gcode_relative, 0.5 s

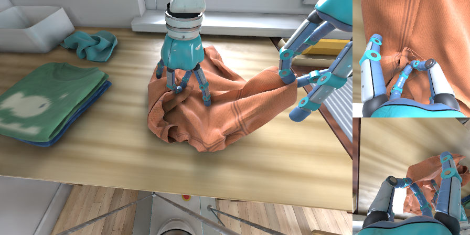R 310 -187 106, 0 9 -100, 42 91 8, 0, tips 0 -8 120, 76 0 122, 0 5 119, -83 0 119. L 390 -11 15, 0 0 -100, 78 -63 0, 0, tips 0 7 120, 76 0 122, 0 -5 119, -78 0 121. Base. Head 0 56. Camera 148 0 239, 56 0 -83, 0 -100 0

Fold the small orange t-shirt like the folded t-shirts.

T1 G91 G1 X-0.2 Y-1.0 Z-0.3
T2 G91 G1 X-1.5 Y2.5 Z13.3
